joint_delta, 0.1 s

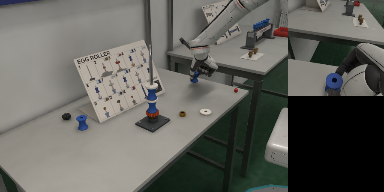R joints 12 27 109 -81 51 143, 649 -277 60, 44 -14 -89, -30 -95 0, 10, tips 21 44 176, 22 88 178, 10 63 89, -14 59 80, -31 59 73. Torso joints 405. Base. Camera 99 982 617, 52 -73 -44, -83 -56 -5

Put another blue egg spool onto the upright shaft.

R457459516531541467490t502517496i503484494m500501499r500502499l500501500 B500500500
